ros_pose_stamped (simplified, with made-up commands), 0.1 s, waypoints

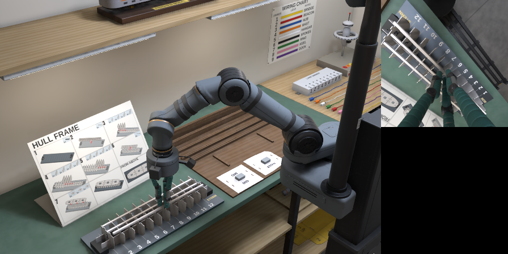R 345 504 90, 0 0 -100, -100 0 0, 12. Base. Camera -621 1228 1125, 64 -56 -53, -65 -76 1
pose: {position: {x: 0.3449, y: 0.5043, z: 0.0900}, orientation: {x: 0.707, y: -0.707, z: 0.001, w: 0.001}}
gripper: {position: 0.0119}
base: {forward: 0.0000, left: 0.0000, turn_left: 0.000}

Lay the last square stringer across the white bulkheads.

pose: {position: {x: 0.3458, y: 0.5053, z: 0.0859}, orientation: {x: 0.709, y: -0.705, z: 0.006, w: -0.001}}
gripper: {position: 0.0001}
base: {forward: 0.0000, left: -0.0003, turn_left: 0.000}
